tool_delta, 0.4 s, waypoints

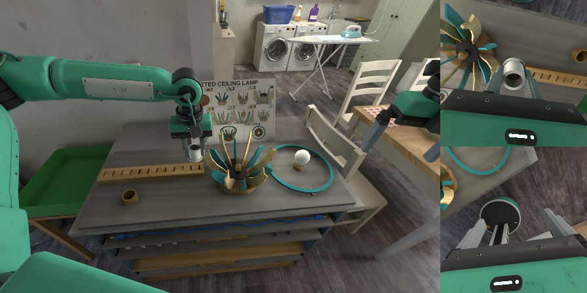R 378 267 279, 0 100 0, 97 0 -24, 110. L -79 391 405, 0 100 -1, -99 0 -10, 38. Base. Head 14 42. Camera 605, 0 67 74, 100 0 0

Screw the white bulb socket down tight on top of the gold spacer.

R500500500500500500500 L472381519500500407493 B500500500
